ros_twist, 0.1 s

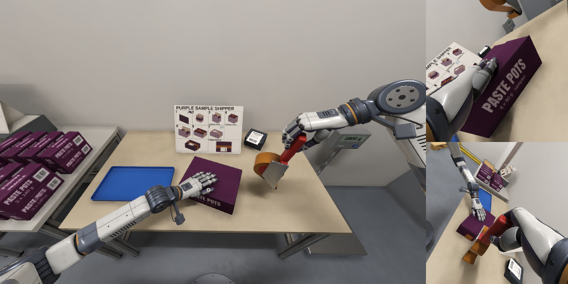R 443 -251 379, 4 22 -98, 24 95 22, 16, tips 19 35 123, 21 66 125, 4 66 125, -13 61 122, -28 63 109. L 451 57 58, 20 -25 -95, -61 73 -33, 30, tips 55 -104 74, 27 -144 96, 4 -154 102, -17 -145 97, -40 -123 85. Base. Head 0 43. Camera 132 0 688, 73 0 -68, 0 -100 0

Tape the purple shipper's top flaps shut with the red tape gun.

right_twist: {linear: {x: -0.014, y: 0.248, z: 0.090}, angular: {x: 0.16, y: 0.18, z: -0.19}}
right_gripper: {position: 0.001}
right_thumb: {thumb_x: 0.000, thumb_y: 0.000, thumb_z: 0.000}
right_index: {index_x: 0.000, index_y: 0.000, index_z: 0.000}
right_middle: {middle_x: 0.000, middle_y: 0.000, middle_z: 0.000}
right_ring: {ring_x: 0.000, ring_y: 0.000, ring_z: 0.000}
right_little: {little_x: 0.000, little_y: 0.000, little_z: 0.000}
left_twist: {linear: {x: 0.000, y: 0.000, z: 0.000}, angular: {x: 0.00, y: 0.00, z: 0.00}}
left_gripper: {position: 0.015}
left_thumb: {thumb_x: 0.000, thumb_y: 0.000, thumb_z: 0.000}
left_index: {index_x: 0.000, index_y: 0.000, index_z: 0.000}
left_middle: {middle_x: 0.000, middle_y: 0.000, middle_z: 0.000}
left_ring: {ring_x: -0.006, ring_y: 0.023, ring_z: 0.027}
left_little: {little_x: 0.000, little_y: 0.000, little_z: 0.000}
cmd_vel: {linear: {x: 0.000, y: 0.000}, angular: {z: 0.00}}
head: {pan: 0.00, tilt: 0.00}
